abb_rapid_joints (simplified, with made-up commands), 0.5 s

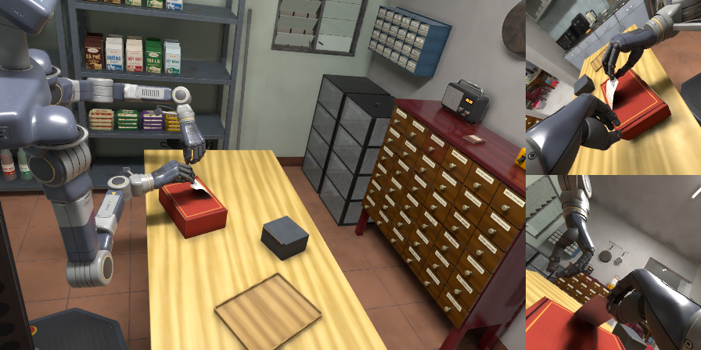R joints 47 12 -108 98 -82 -61 88, 488 9 980, 85 1 -52, 52 1 85, 0, tips 15 42 123, 21 53 125, 4 54 124, -12 49 121, -28 51 109. L joints 40 74 -81 70 104 -74 -63, 536 139 971, 0 0 -100, -5 100 0, 5, tips 15 -36 125, 21 -57 125, 4 -57 125, -12 -57 121, -27 -60 109. Torso joints 621. Base. Camera 23 -1070 1727, 50 70 -51, 85 -50 15
T_ROB_R: MoveAbsJ [47.2,12.2,-107.6,98.4,-82.2,-60.7,87.9], v10, fine, tool0;
T_ROB_R: g_MoveTo 0.0;
T_ROB_R: Set_thumb [15.2,41.8,123.3];
T_ROB_R: Set_index [20.9,52.9,124.9];
T_ROB_R: Set_middle [4.4,53.8,124.1];
T_ROB_R: Set_ring [-12.3,48.6,120.5];
T_ROB_R: Set_little [-27.9,51.4,109.3];
T_ROB_L: MoveAbsJ [40.0,74.4,-80.7,69.9,104.4,-74.5,-62.7], v10, fine, tool0;
T_ROB_L: g_MoveTo 5.3;
T_ROB_L: Set_thumb [15.0,-36.2,124.9];
T_ROB_L: Set_index [21.3,-56.5,125.2];
T_ROB_L: Set_middle [3.9,-56.5,125.5];
T_ROB_L: Set_ring [-12.0,-57.0,121.2];
T_ROB_L: Set_little [-27.2,-59.6,109.4];
Set_torso [621.2];
Set_base [0.0,0.0,0.0];

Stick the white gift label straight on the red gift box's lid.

T_ROB_R: MoveAbsJ [48.6,16.6,-119.3,91.3,-88.9,-71.5,101.0], v100, fine, tool0;
T_ROB_R: Set_thumb [16.0,48.6,120.5];
T_ROB_R: Set_index [20.6,47.8,122.4];
T_ROB_R: Set_middle [4.5,51.1,122.7];
T_ROB_L: MoveAbsJ [35.3,73.0,-81.0,70.2,101.8,-71.4,-58.7], v100, fine, tool0;
T_ROB_L: g_MoveTo 5.8;
T_ROB_L: Set_thumb [14.9,-36.3,124.9];
T_ROB_L: Set_index [21.2,-56.9,125.9];
T_ROB_L: Set_middle [3.9,-55.9,124.7];
T_ROB_L: Set_ring [-12.0,-56.9,121.2];
T_ROB_L: Set_little [-27.3,-59.5,109.4];
Set_base [0.0,0.3,0.0];
